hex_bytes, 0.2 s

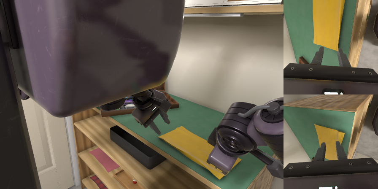R 215 336 420, 18 79 59, -62 55 -55, 28. L 72 337 581, 44 83 33, -67 55 -49, 38. Base. Camera 1202, 0 36 93, 100 -1 0

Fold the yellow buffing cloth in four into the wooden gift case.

7467228D370D67E721A7E8757ED7EF7758659BFA7B800800800
